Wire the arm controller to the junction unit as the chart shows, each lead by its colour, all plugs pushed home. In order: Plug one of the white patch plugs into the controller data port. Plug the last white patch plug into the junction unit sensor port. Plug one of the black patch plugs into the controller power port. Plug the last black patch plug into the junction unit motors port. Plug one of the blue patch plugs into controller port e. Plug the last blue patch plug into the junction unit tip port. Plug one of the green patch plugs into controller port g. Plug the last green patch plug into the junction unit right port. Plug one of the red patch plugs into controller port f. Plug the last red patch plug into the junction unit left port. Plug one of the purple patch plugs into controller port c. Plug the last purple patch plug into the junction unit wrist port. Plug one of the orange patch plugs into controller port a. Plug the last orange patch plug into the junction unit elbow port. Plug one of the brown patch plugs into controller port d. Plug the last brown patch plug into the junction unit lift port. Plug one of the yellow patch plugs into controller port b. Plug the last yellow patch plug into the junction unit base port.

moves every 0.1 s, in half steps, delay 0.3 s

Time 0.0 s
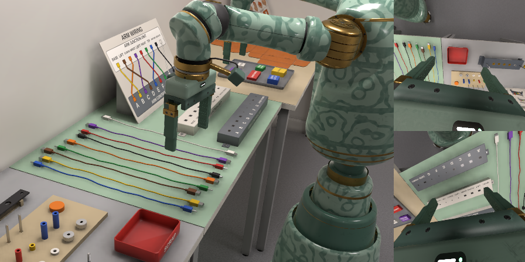C527 R539622628501600500449500414110e588567682 L502607457501600500449500414110e512566527

hold
B500503502
B499512508
R500498497 L500502497 B499522515
B499531521
B498538526
B497540528
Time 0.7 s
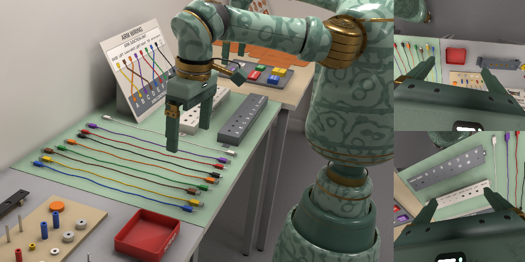C527 R536622621501600499451500413110e583567676 L503606450501600499451500413110e510566519

B497541528
B498538526
B498531521
B499522515
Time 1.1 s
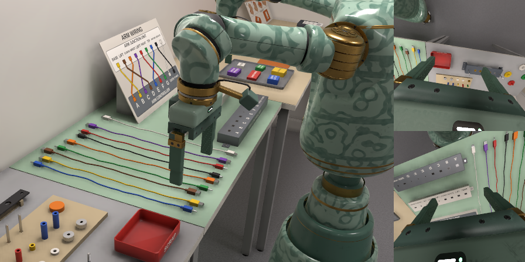C527 R526622600501600500458500409110e571567661 L506607426501600500458500409110e508566500

B500511508
hold
hold
R502500501
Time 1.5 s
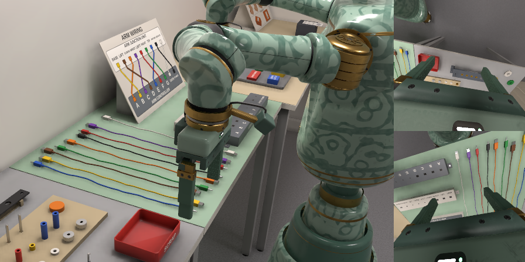C527 R519621582501600500463501407110e558567643 L509607407501600500463501407110e507566479

hold
hold
hold
hold
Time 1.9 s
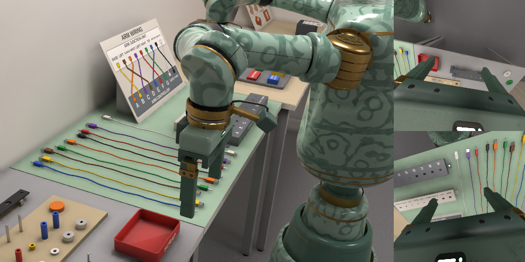C527 R519622583501600500463500407110e558567643 L509607408501600500463500407110e507566479

hold
R502500497498504499500
R504502495496508499500e502498504
R505504494492512497500e504496505
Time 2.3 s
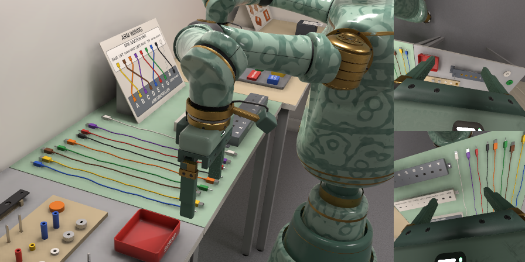C527 R519622583501600500463500407110e558567644 L509607408501600500463500407110e507566479

R507504490489518495500e506498509
R509504487485524494500e504498508
R510504483483530493500e508496513
R511504478481538489500e506494509
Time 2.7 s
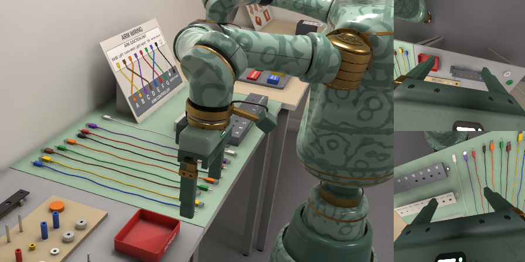C527 R520622581503600495456497410110e559567644 L509607408501600500463500407110e507566479

R512502474478544486500e509492514
R510500473476548482500e509494514
R510496470472556477500e513494519
R506490468470562473500e513494519
